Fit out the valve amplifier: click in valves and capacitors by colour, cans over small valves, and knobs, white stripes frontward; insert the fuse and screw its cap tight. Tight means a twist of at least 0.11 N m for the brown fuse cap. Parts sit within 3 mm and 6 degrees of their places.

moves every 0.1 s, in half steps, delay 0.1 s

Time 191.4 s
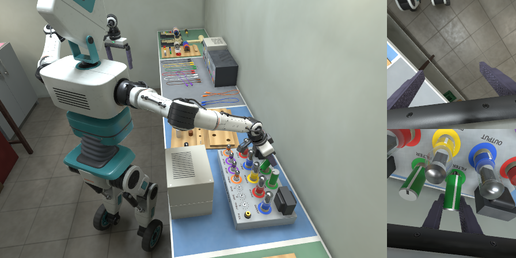C540 R587701429549587511473502596031e492610397 L387662594500600500407500537128e316603572

hold
R500496500
R500474500
R500452500
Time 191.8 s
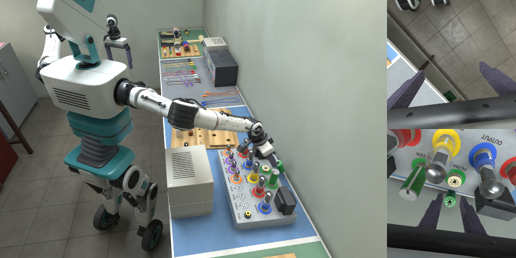C540 R587701429549587511473502596039e492610397 L387662594500600500407500537128e316603572

R500442500
R500448500
R500468500
hold
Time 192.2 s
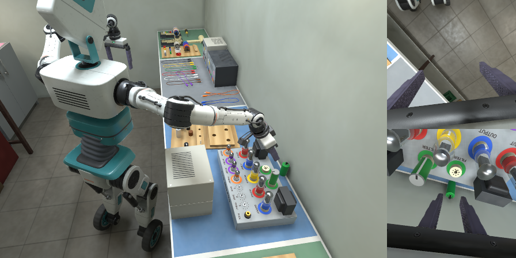C540 R587691429549587511473502596039e488607395 L387662594500600500407500537128e316603572

hold
R500502500500500500460
R500500500
hold
hold
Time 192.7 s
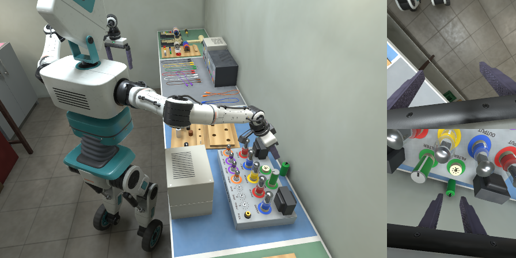C540 R587689429548587511473502596039e488606395 L387662594500600500407500537128e316603572

hold
hold
R500502500
R500510500
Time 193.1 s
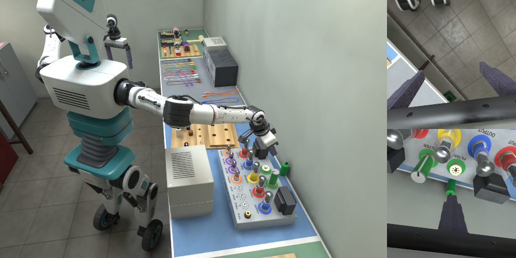C540 R587689429549587511473502596000e488606395 L387662594500600500407500537128e316603572

R500518500
R502522500
R500524500
R500526500
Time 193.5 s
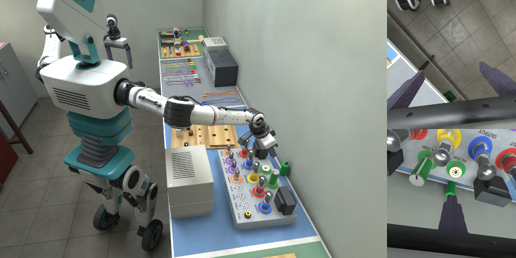C540 R587692429549587511473502596000e489607395 L387662594500600500407500537128e316603572

R498524500
R500514500
hold
hold
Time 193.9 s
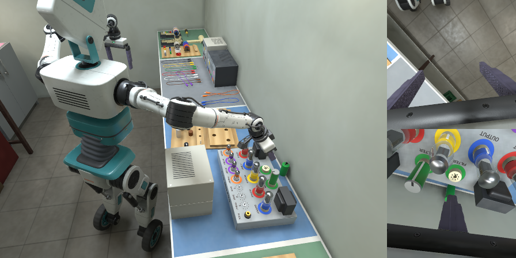C540 R587696429549587511473502596000e490608396 L387662594500600500407500537128e316603572

hold
R500486500
R500472500
R500470500
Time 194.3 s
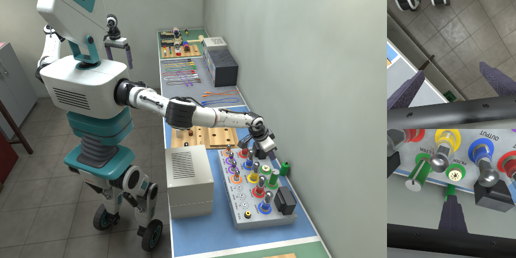C540 R587694429549587511473502596000e490608396 L387662594500600500407500537128e316603572

R500476500502500500540
R500488500
hold
hold
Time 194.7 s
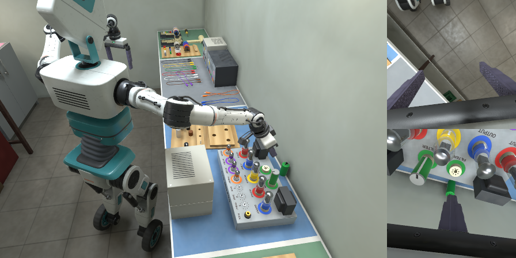C540 R587690429549587512473502596000e488607395 L387662594500600500407500537128e316603572

R500500500
hold
hold
hold
R500504500
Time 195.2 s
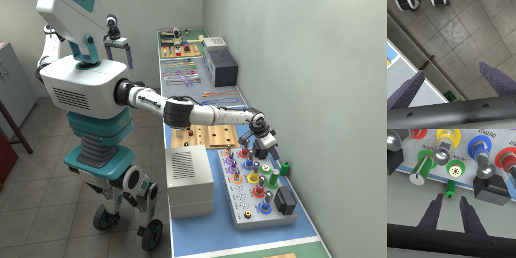C540 R587690429549587512473501596040e488607395 L387662594500600500407500537128e316603572

R500520500
R500540500
R500550500
R500550500e513520503
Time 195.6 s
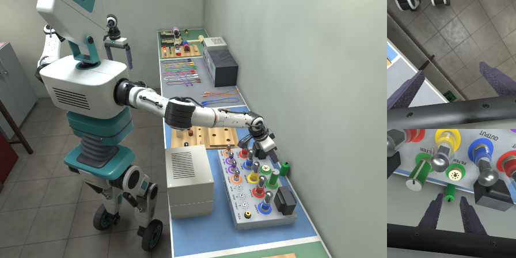C540 R587695429549587512473502596040e489608396 L387662594500600500407500537128e316603572

R500550500
R500546500
R500528500
R500510500
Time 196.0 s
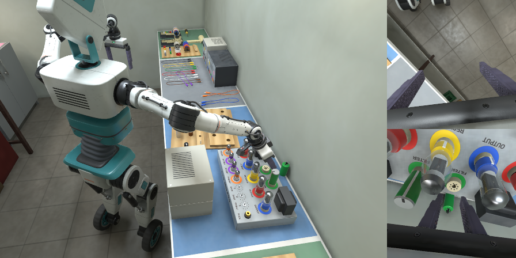C540 R587706429549587512473501596040e492612397 L387662594500600500407500537128e316602572

hold
R500498500498500500460
hold
R500500500
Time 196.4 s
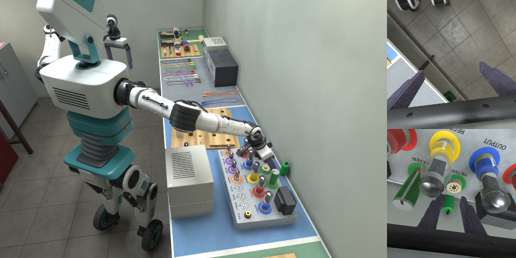C540 R587707429549587511473502596040e493612397 L387662594500600500407500537128e316602572

hold
hold
hold
hold
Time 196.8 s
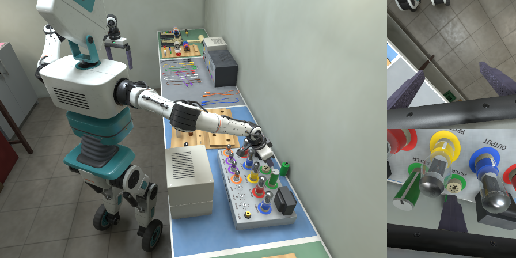C540 R587707429549587511473502596000e493612397 L387662594500600500407500537128e316602572

hold
R500498500
R500496500
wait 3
R513500503501502504540
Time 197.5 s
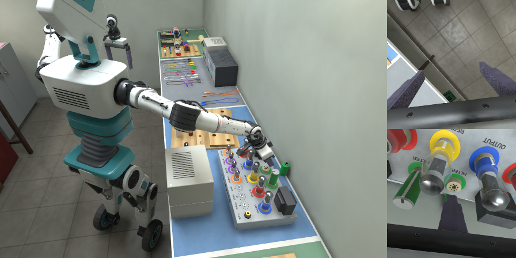C540 R587706429549587511473502596000e493612397 L387662594500600500407500537128e316602572

R526498506500506510540
R537498510499510515540
R541496509497510515540
R542496511497510515540
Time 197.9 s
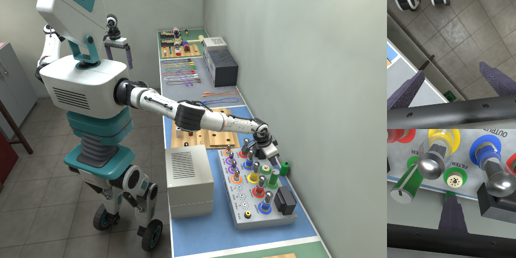C540 R592706430543590510477500597001e498615401 L387662594500600500407500537128e316602572

R540496511497512515527
R535498510499510513500
R526498506498508511500
R515498503
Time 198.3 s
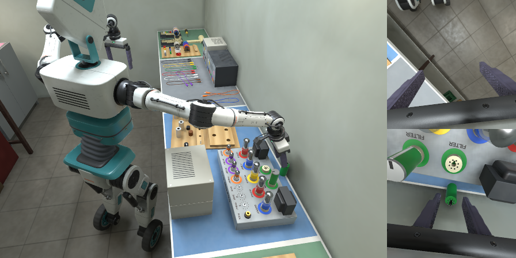C540 R600705433533594506485500599050e508621412 L387662594500600500407500537128e316602572

hold
hold
R500500500500500500500
hold
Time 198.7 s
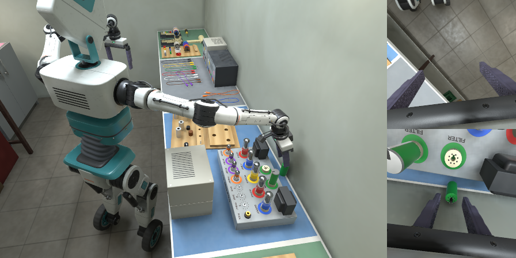C540 R602705433531595504487500599050e510622415 L387662594500600500407500537128e316602572

hold
R506516501
R511534502
R513544503
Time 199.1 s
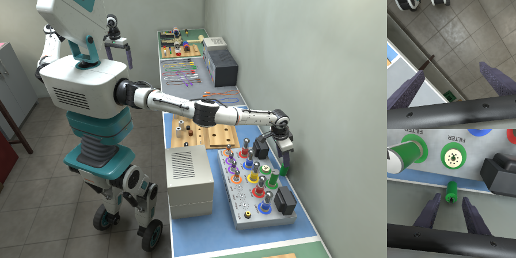C540 R603706433531595504487500599050e511623416 L387662594500600500407500537128e316602572

R515546503
R513542501
R511536502
R506522501
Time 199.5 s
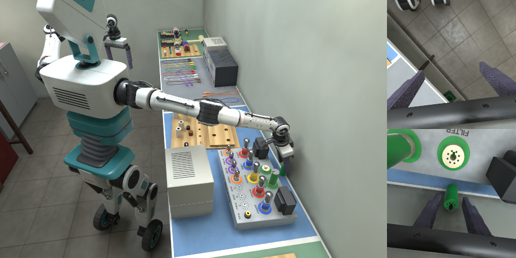C540 R606716434531595505486499599050e514627423 L387662594500600500407500537128e316602572

hold
hold
R500500500500500500460
R500500500500500500460
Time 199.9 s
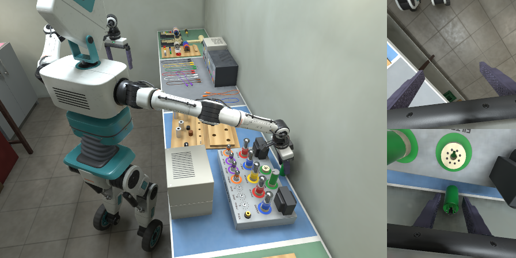C540 R607718434531595504487500599050e515629425 L387662594500600500407500537128e316602572

R500500500500500500460
R500500500500500500460
R500500500500500500490
R500500500500500500490
R500500500500500500490
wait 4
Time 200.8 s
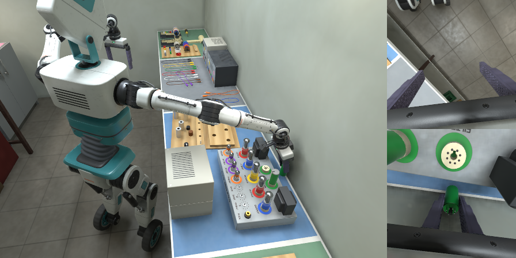C540 R607719434531595504487500599031e515629425 L387662594500600500407500537128e316602572

R496478501
R492454500
R489426496
R487408497
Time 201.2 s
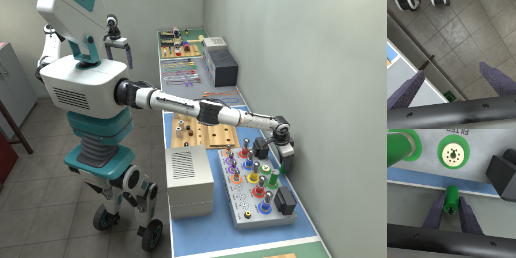C540 R605712434531595504487500599031e514627422 L387662594500600500407500537128e316602572

R485398497
R483396498
R485402497
R485414499
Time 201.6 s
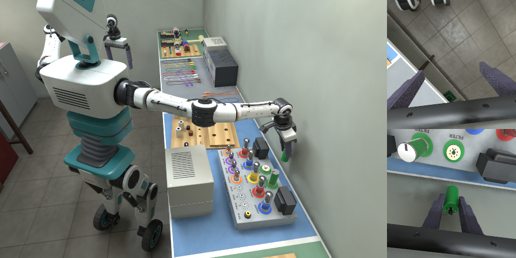C540 R602690433531595504487500599031e509621413 L387662594500600500407500537128e316602572

R484432504
R481446508
R477456516e489494486
R471464523500502500500
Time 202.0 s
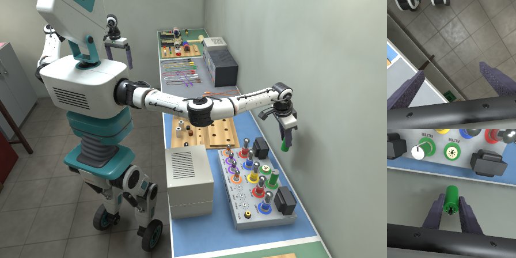C540 R598675434531595504487500599031e506617410 L387662594500600500407500537128e316602572

R465476533500504500500
R460486538500504502500
R450494549500504502500
R440498559500506500500
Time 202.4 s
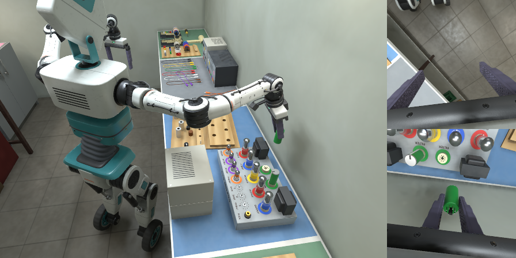C540 R590670442531595503490500599031e503615407 L387662594500600500407500537128e316602572

R430500570500508500500
R423500576502508501500
R421502576502508501500
R423502574500508502500
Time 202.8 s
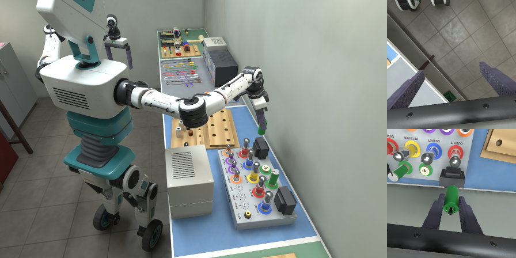C540 R575670457532595501495500600031e500612404 L387662594500600500407500537128e316602572

R430506568500508502500
R438512562500508502500e516512515
R442520559502506501500
R445528556502506501500
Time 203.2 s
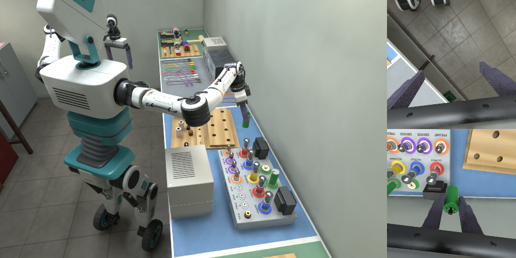C540 R560672471532595499502500600031e502613406 L387662594500600500407500537128e316603572

R445538554500506502500
R445546556500508502500
R443552556500508502500
R441554557500508500500
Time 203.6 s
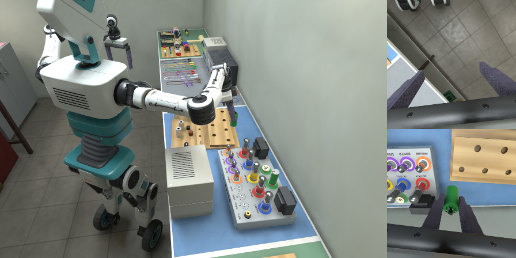C540 R548681484531595498507500600031e506615411 L387662594500600500407500537128e316603572

R448550549500506500500
R458548541500506500500
R468550530500506502500
R477552524502504501500
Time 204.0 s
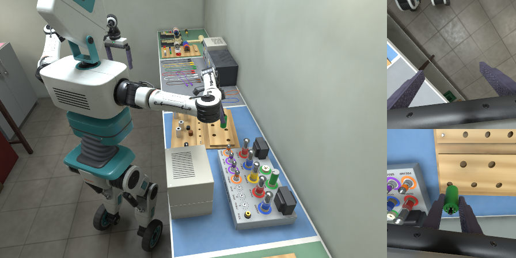C540 R537692494531595496512500599031e513621420 L387662594500600501407500537128e316603572

R485560514
R492566508500502500500
R499560502
R500548502
